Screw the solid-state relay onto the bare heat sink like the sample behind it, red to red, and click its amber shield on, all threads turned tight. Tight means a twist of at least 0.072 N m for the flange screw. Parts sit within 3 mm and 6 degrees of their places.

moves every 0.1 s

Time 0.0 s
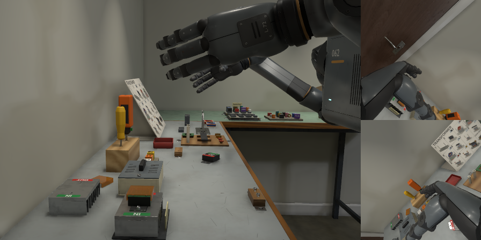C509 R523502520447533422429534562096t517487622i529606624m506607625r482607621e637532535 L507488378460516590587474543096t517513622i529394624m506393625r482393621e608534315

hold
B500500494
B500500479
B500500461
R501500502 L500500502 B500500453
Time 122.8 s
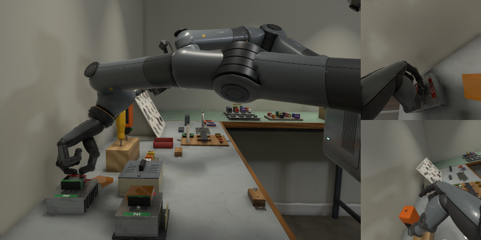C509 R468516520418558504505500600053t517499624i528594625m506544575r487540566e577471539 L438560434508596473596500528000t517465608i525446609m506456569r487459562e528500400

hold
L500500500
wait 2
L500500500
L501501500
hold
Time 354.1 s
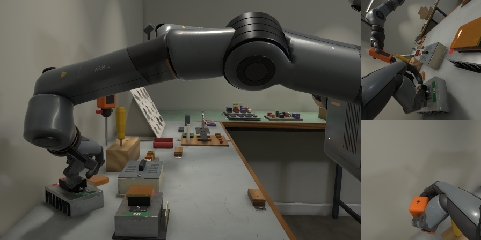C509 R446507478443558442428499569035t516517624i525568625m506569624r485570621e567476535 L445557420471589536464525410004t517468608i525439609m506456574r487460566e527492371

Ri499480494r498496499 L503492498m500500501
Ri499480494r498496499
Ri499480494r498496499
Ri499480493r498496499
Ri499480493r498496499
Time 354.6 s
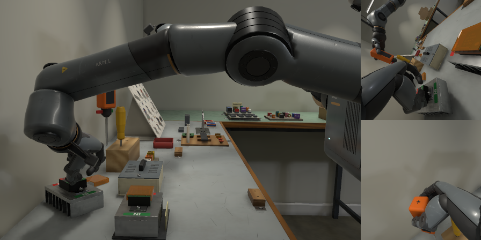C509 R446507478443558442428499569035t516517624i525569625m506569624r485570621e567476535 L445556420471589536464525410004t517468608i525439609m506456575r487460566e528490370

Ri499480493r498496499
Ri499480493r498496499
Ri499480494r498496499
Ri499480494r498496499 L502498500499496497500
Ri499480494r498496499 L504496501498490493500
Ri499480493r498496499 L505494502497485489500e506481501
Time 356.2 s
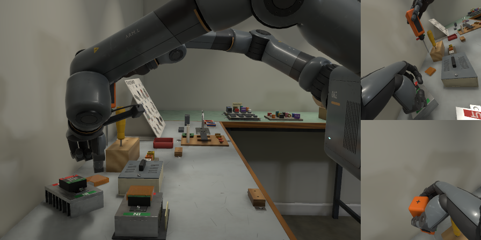C509 R446507478443558442428499569035t517517624i525569625m506569624r485569621e567476535 L453550422503596528552523418004t517468608i525439609m506456575r487460566e536469371

Ri499480493r498496499 L505497500507479489500
Ri499480493r498496499 L506498500508479490500
Ri499480493r498496499 L505498499509479491500e508493484
Ri499480494r498496499 L505498499510479492500
Ri499480494r498496499 L505499499510479493500
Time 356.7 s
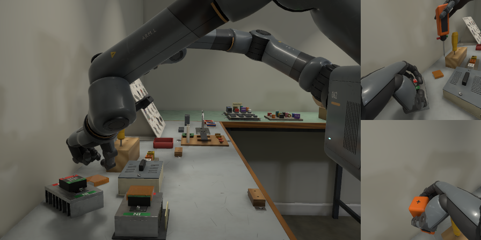C509 R446507478443558442428499569035t517517624i525569624m506569624r485569621e567477535 L455549422507589545584520449004t517468608i525439609m506456575r487460566e541464365

Ri499480494r498496499 L505499500510479494500
Ri499479493r498496499 L505500500510478495500
Ri499479493r498496499 L504501500510478496500
Ri499479493r498496499 L504502500510478496500
Ri499479493r498496499 L504504500510478497500
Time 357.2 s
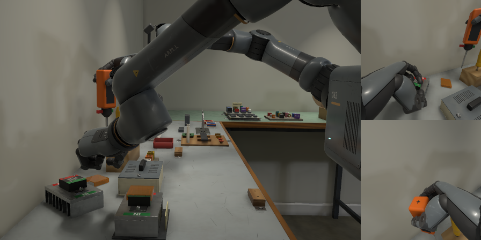C509 R446507478443558442428499569036t517517624i525569625m506569624r485569621e567476535 L457549423491577564599516496004t517468608i525439609m506456575r487460566e544465353

Ri499480493r498496499 L503503499509478498500e500545447
Ri499480493r498496499 L501502495507477499500
Ri499480493r498496499 L500501496506476499500
Ri499480494r498496499 L499501495504476498500
Ri499480494r498496499 L499503494502476497500
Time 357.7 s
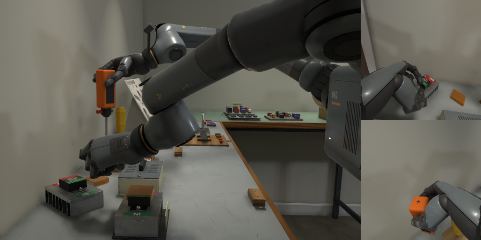C509 R446507478443558442428499569035t517517624i525569625m506569624r485569621e567476535 L456551420465569563591509540004t517468608i525439609m506456575r487460566e543483337

Ri499480494r498496499 L499504490498476495500
Ri499479493r498496499 L498503486495477491500
Ri499479493r498496499 L497502484494481489500
Ri499479493r498496499 L498501484493486488500
Ri499480493r498496499 L499500489495492491500
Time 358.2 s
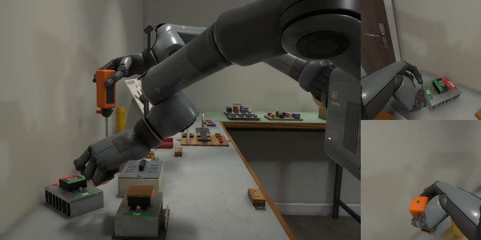C509 R446507478443558442428499569036t517517624i525569625m506569624r485569621e567476535 L455553412456579542570501571004t517468608i525439609m506456575r487460566e539481343

Ri499480493r498496499 L499499495497497496500
Ri499480493r498496499 L500499499
Ri499480494r498496499
Ri499480494r498496499
Ri499480494r498496499
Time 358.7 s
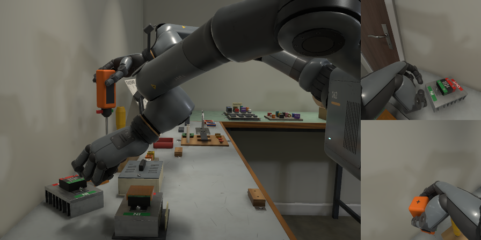C509 R446507478443558442428499569036t517517624i525569625m506569624r485569621e567476535 L455553411458582539568500573004t517468608i525439609m506456575r487460566e539481344

Rt504540487i499479493r498496499
Ri499479493r498496499 Lt500501501i500498502m500500501
Ri499479493r498496499 Lt499508508i501488511m500498513
Ri499480493r498496499 Lt499522515i502471516m500483536
Ri499480493r498496499 Lt500535513i503461511m500459546
Ri499480493r498496499 Lt501536506i503468503m500445535
Ri499480494r498496499 Lm500452515
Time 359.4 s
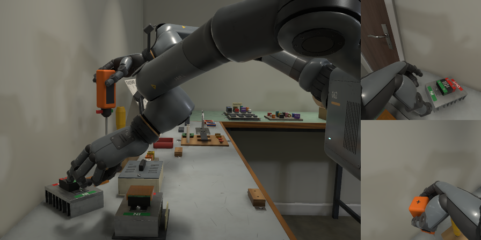C509 R446507478443558442428499569035t517517624i525569624m506569624r485569621e567476535 L455553411458582539568500573074t517501623i529399625m506421622r487460566e539481344

Ri499480494r498496499 Lm500472502
Ri499480494r498496499 Lt500504499
Ri499480493r498496499 Lm500496500
Ri499480493r498496499
Ri499480493r498496499
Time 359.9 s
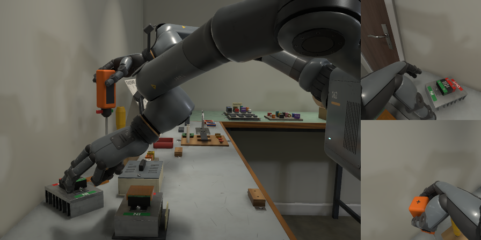C509 R446507478443558442428499569035t517517624i525569625m506569624r485569621e567476535 L455553411458582539568500573096t517513622i529394623m506393625r487460566e539481344

Ri499480494r498496499
Ri499480494r498496499
Ri499480494r498496499
Ri499480493r498496499
Ri499480493r498496499
Ri499480493r498496499
Ri499480494r498496499
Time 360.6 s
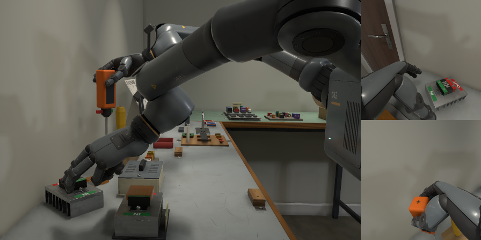C509 R446507478443558442428499569035t517517624i525568625m506569624r485569621e567476535 L455553411458582539568500573096t517513622i529394623m506393625r487460566e539481344

Ri499480494r498496499
Ri499480494r498496499
Ri499480493r498496499 L500501500t500491502i499506502m500502500
Ri499480493r498496499 L496509504500499500500t500489502i499509502m500505500
Ri499480493r498496499 L490519508i499508501
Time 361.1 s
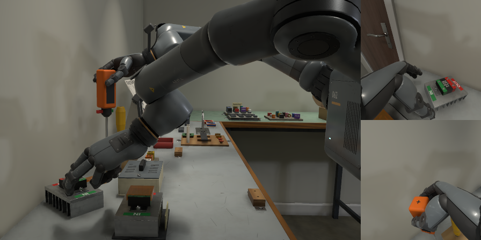C509 R446507478443558442428499569035t517517624i525569625m506569624r485569621e567476535 L454555412458582539568500574089t517504624i528401625m506396625r487460566e538482345

Ri499480494r498496499 L485527512501499500500t500494501m500504500e485512521
Ri499480494r498496499 L484530513501499500500t500496500i500502499m500504500
Ri499480494r498496499 L487523511500499501500i500504500m500504500
Ri499480493r498496499 L492515507t499500500i500505500m500504500
Ri499480493r498496499 L497507503t500502500i500505500m500505500
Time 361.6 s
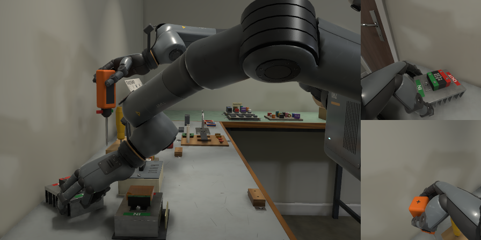C509 R446507478443558442428499569035t517517624i525569625m506569624r485569621e567476535 L446567418457582538567500574081t517501624i528407625m506402625r487460566e531489355

Ri499480493r498496499 Li500501500m500505500
Ri499480493r498497499 L500500500t500501500i500499500m500505500
Ri499480494r498497499 Lm500505500
Ri499480494r498497500 Lm500505500
Ri499480494r498497500 Lm500505500
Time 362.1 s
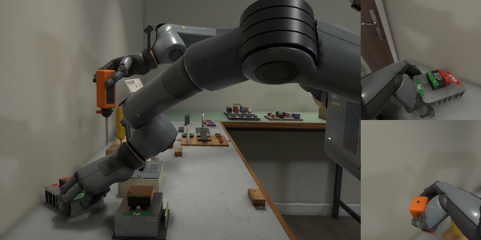C509 R446507478443558442428499569035t517517624i525569625m506569624r485570621e567476535 L446568418457582538567500575079t517503624i528406625m506409625r487460566e531489355

Ri499480493r498497500 Lt500499500m500500499
Ri499480493r498495499 Lt500485501i499507500m500506499r500500499
Ri499480493r498495499 Lt501469500i499515500m500513498r500500497
Ri499480494r498495499 Lt502458497i498521500m500520497
Ri499480494r498496499 Lr500500497
Ri499480494r498496499 Lt502460495i498522499m500521497r500500497
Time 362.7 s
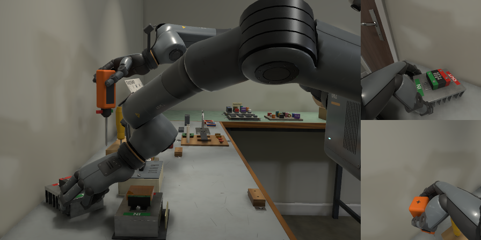C509 R446507478443558442428499569035t517517624i525569625m506569624r485569621e567476535 L446568418457582539567500574071t517498624i528409625m506412624r487460563e531489356

Ri499480493r498496499
Ri499480493r498496499 Lr500500497
Ri499480493r498496499 L501500500500500500500
Ri499480494r498496499 L501501500t503460495r500499497
Ri499480494r498496499
Ri499480494r498496499
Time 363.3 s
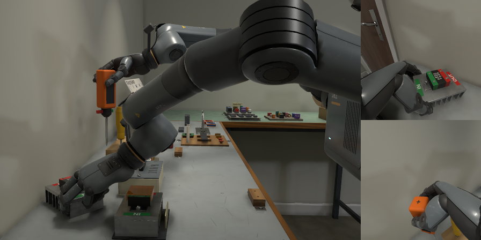C509 R446507478443558442428499569035t517517624i525569625m506569624r485569621e567476535 L446568418457582538567500575071t516498624i528409625m506412624r487459558e531489356

Ri499480493r498496499 Lr500499499
Ri499480493r498496499
Ri499480493r498496499
Ri499480494r498496499 Lr500499499
Ri499480494r498496499
Ri499480494r498496499
Ri499480493r498496499 L501500499
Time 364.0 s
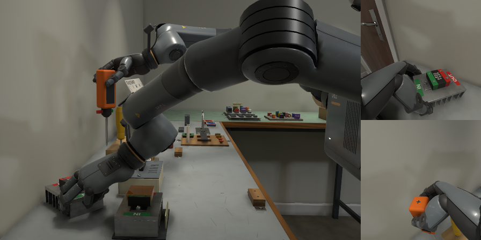C509 R446507478443558442428499569035t517517624i525569625m506569624r485569621e567476535 L446568418457582538567500575071t516498624i528409625m506412624r486457557e531489356

Ri499480493r498496499 L500499498500504500500
Ri499480493r498496499 L498499497500508500500
Ri499480493r498496499 L496499496501512500500
Ri499480494r498496499 L495499495501514500500
Ri499480494r498496499 L495500496500515500500
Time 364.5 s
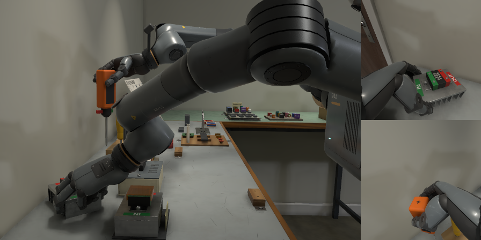C509 R446507478443558442428499569035t517517624i525568625m506569624r485569621e567476535 L445568416464582545578500563071t516498624i528409625m506412624r486457557e533490351

Ri499480494r498496499 L495500496500516500500
Ri499480493r498496499 L495500496501516500500
Ri499480493r498496499 L495500497501515500500
Ri499480493r498496499 L494500497501515500500
Ri499480494r498496499 L494500498501515499500
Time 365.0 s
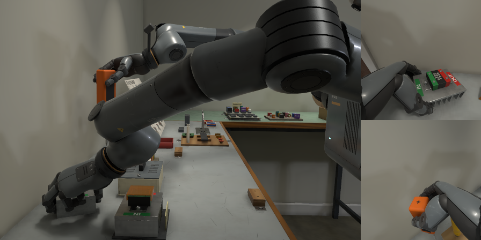C509 R446507478443558442428499569035t517517624i525568625m506569624r485569621e567476535 L442568415478582553593500538071t516498624i528410625m506412624r486457557e535492345

Ri499480494r498496499 L494500498500515500500t505460495
Ri499480494r498496499 L493499499500516500500
Ri499480493r498496499 L493499499501516500500
Ri499480493r498496499 L493498499501515500500
Ri499480493r498496499 L494498499501513500500
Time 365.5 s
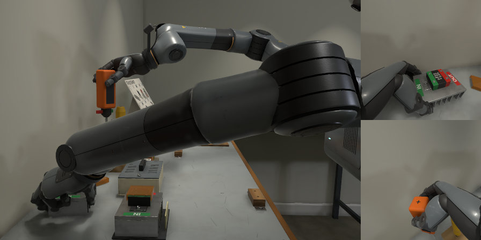C509 R446507478443558442428499569035t517517624i525568625m506569624r485569621e567476535 L439568414494582557599499510071t517498624i528409625m506412624r486457557e535506339

Ri499480493r498496499 L496498500501511501500
Ri499480494r498496499 L499499501501507501500
Ri499480494r498496499
Ri499480494r498496499 L501499500
Ri499480493r498496499
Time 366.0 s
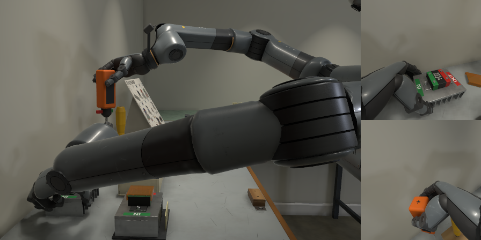C509 R446507478443558442428499569035t517517624i525569625m506569624r485569621e567476535 L438568414500582558600500500071t517498624i528410625m506412624r486457557e535513339

Ri499480493r498496499
Ri499480493r498496499
Ri499480493r498496499
Ri499480494r498496499
Ri499480494r498496499
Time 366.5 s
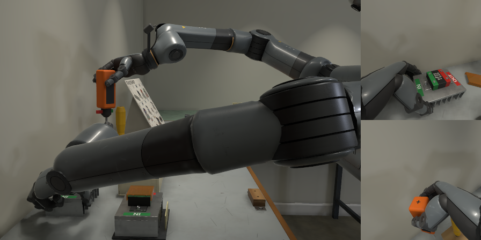C509 R446507478443558442428499569035t517517624i525569625m506569624r485569621e567476535 L438568414500582558600500500071t517498624i528410625m506412624r486457557e535513339

Ri499480494r498496499
Ri499480493r498496499
Ri499480493r498496499 L501498500
Ri499480493r498496499
Ri499480493r498496499
Ri499480494r498496499
Ri499480494r498496499
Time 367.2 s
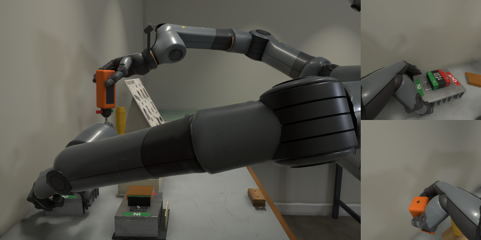C509 R446507478443558442428499569035t517517624i525568625m506569624r485569621e567476535 L438568414500582558600500500071t517498624i528409625m506412624r486457557e535513339

R501496495i499480494r498497499
R499492483i499480493r498497499 L501499500
R497491469t505540487i499480493r498497500
R495494456500501500500i499480493r498497500 L501500499
R494496448i499480493r498497500
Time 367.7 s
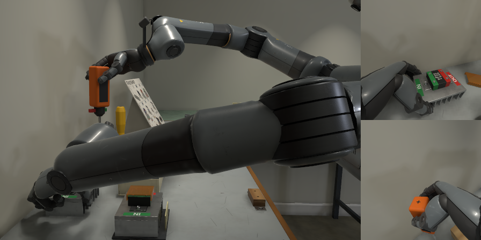C509 R444504463443558442428499570035t517517624i525569625m506569624r485570621e562474528 L438568414500582558600500500071t517498624i528409625m506412624r486457557e535513339

R494497447i499480494r498496499
R494497447500501501500i499480494r498495499e480493463
R494496447i499480494r498495499e481494461
R494497448i499480493r498496499e482498460
R494497448i499480493r498496499e483501458
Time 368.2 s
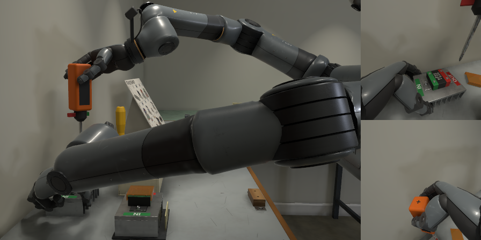C509 R441504437442558443429499570035t517517624i525569625m506569624r485569621e551472508 L438569414500582558600500500071t517498624i528410625m506412624r486457557e535513339

R494499449i499480493r498496499e486503458 L501500500
R495502453499501501500i499480494r498496499
R496508465i499480494r498496499
R498515483i499480494r498496499
R500515498i499480493r498496499
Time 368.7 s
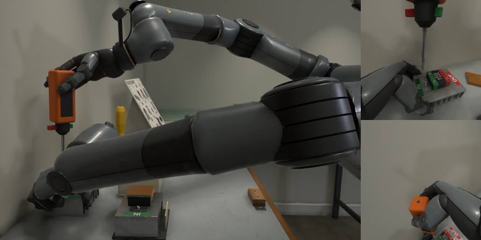C509 R438509416441557443430499571035t517517624i525569625m506569624r485569621e545475490 L438569414500582558600500500071t517498624i528410625m506412624r486457557e535513339

R501508503i499480493r498496499 Lt502461495
Ri499480493r498496499
R501499500i499480494r498496499
Ri499480494r498496499
Ri499480494r498496499
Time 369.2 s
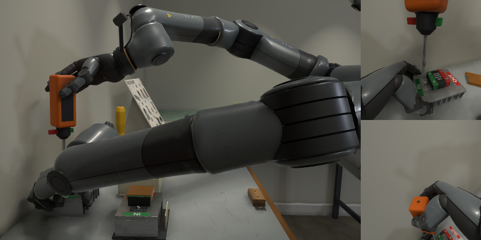C509 R438510416441557443430499571035t517517624i525569625m506569624r485569621e545476490 L438568414500582558600500500071t516498624i528410625m506412624r486457557e535513339

Ri499480493r498496499
Ri499480493r498496499
Ri499480493r498496499
R501502501500500499500i499480493r498496499
R502508502501500498500i499480494r498496499
R502512502i499480494r498496499
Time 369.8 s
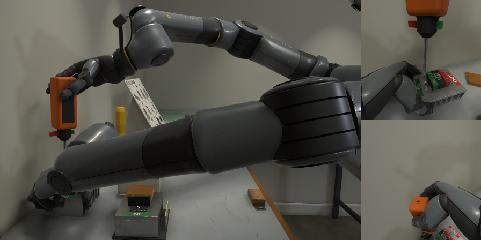C509 R438512417442558443430499571035t517517624i525568625m506569624r485569621e544476490 L438568414500582558600500500071t516498624i528410625m506412624r486457557e535513339

R501510501501500499500i499480494r498496499
R501507500i499480493r498496499
R501506500i499480493r498496499
R501506500i499480493r498496499
R500504500i499480494r498496499 Lt504461495
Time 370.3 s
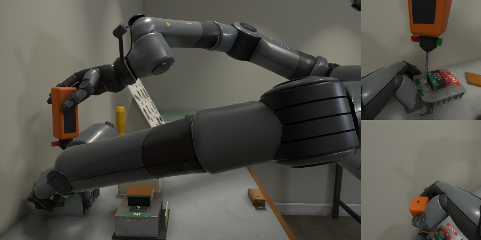C509 R439517417442559443430499571035t517517624i525568625m506569624r485569621e544478490 L438568414500582558600500500071t516498624i528410625m506412624r486457557e535513339

R500502500i499480494r498496499
R501502501i499480494r498496499
R501502501i499480493r498496499
Ri499480493r498497499
R500501500i499479493r498497500
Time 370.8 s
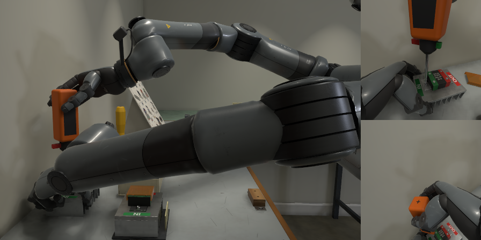C509 R439518417442559443430499571035t517517624i525569625m506569624r485569621e544478490 L438569414500582558600500500071t516498624i528410625m506412624r486457557e535513339

Ri499480493r498497500
Ri499480493r498497500
Ri499480493r498496499
Ri499480494r498496499
Ri499480494r498496499
Ri499480494r498496499
R500502500i499479493r498496499
R500504500i499479493r498496499
R500505500i499479493r498496499
R500506500t503540487i499479493r498496499
R499507500i499480493r498497499
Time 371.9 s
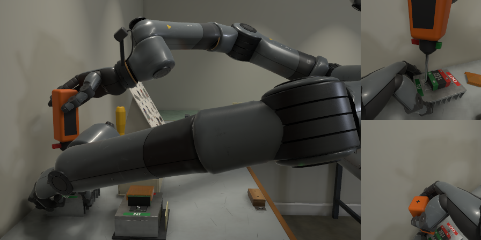C509 R439518417442559443430499571035t518517624i525569625m506569624r485569621e544478490 L438568414500582558600500500071t516498624i528410625m506412624r486457557e535513339

Ri499480493r498497500
Ri499480493r498497500
Ri499480493r498497500 Lt505461495
Ri499480494r498496499
Ri499480494r498496499
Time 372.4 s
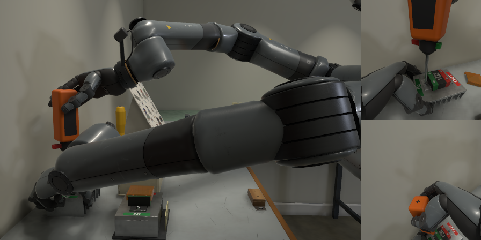C509 R439518417442559443430499571035t518517624i526569624m506569624r485569621e543478490 L438568414500582558600500500071t517498624i528410625m506412624r486457557e535513339

Ri499480494r498496499
Ri499479493r498496499
Ri499479493r498497499
R500507499i499479493r498497499
Ri499480493r498497500
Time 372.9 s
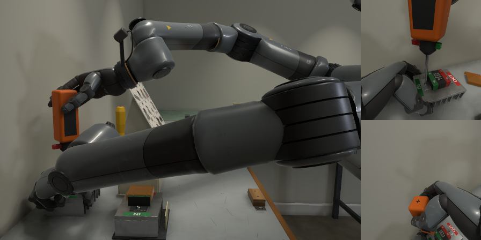C509 R439518417442558443430499571035t518517624i526569624m506569624r485569621e543478490 L438569414500582558600501500071t517498624i528410625m506412624r486457557e536513339

Ri499479493r498497500
Rt502540487i499480494r498497500
Ri499480494r498496499
Ri499480494r498496499
Ri499479493r498496499
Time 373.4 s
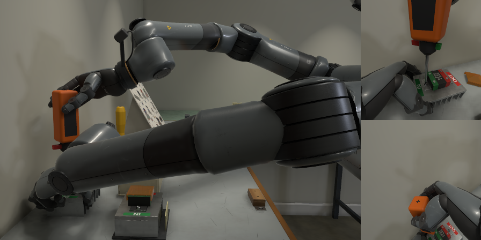C509 R439518417442559443430499571035t518517624i526569625m506569624r485569621e543478490 L438569414500582558600501500071t517498624i528410625m506412624r486457557e535513339

Ri499479493r498496499
Ri499480493r498496499
Ri499480494r498496499
R499506500i499480494r498497499
Ri499480494r498497499
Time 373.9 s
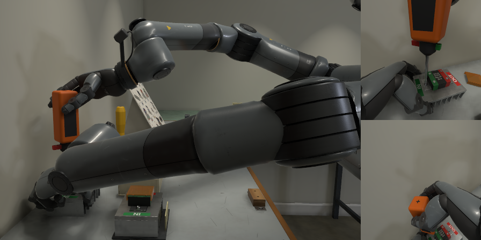C509 R439518417442559443430499571035t518517624i526569624m506569624r485569621e543478490 L438569414500582558600501500071t517498624i528410625m506412624r486457557e535513339

Ri499480493r498497500
Ri499479493r498497500
Rt501540487i499479494r498497500
R499506499i499480494r498496499
Ri499480494r498496499
